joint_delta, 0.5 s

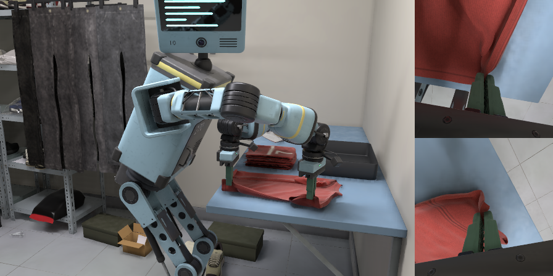R joints 129 34 -121 92 100 -67 72, 547 -211 871, 1 -2 -100, -33 -94 1, 4. L joints 99 -13 -92 103 73 -94 116, 257 -149 863, 0 -3 -100, 1 -100 3, 3. Torso joints 412. Base. Camera 567 -1427 1361, -29 93 -25, 96 29 0

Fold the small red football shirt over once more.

R536439513499513457480499 L501542514560493509512501 B500500500
